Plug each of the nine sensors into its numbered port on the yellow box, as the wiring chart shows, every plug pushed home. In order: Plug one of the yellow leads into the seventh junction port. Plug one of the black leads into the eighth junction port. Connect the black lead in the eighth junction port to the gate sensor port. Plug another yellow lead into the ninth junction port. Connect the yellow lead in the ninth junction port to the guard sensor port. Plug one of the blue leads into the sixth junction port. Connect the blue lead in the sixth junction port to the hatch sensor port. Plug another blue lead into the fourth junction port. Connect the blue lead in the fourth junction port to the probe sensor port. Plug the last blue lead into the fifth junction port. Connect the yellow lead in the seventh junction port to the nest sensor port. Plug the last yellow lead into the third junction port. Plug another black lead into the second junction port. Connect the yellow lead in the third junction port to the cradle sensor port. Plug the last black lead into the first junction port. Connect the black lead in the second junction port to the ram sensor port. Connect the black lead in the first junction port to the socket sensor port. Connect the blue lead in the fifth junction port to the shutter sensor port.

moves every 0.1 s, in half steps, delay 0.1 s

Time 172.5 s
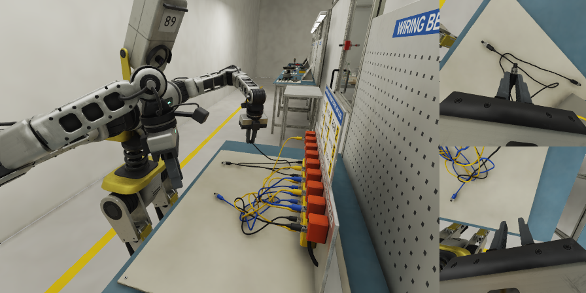C523 R473571366519598502512500401024e399546344 L533600503499597523600500504014e513534558

L545478464515580499500
L545476464518578495500e516478451
L545474464518578491500e510474457
L546476462514580490500
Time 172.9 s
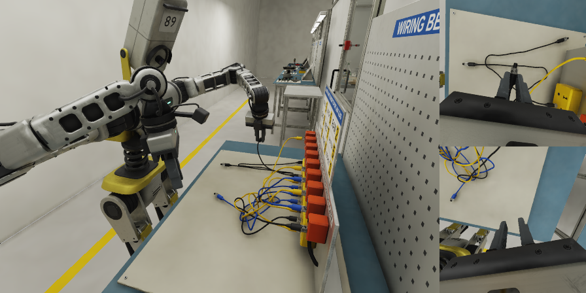C523 R473571366519598502512500401024e399546344 L543594495519593531585500448014e517530547

L547478459509580490500
L548478457504580493500
L547484454501582496500
L545510454501582498500
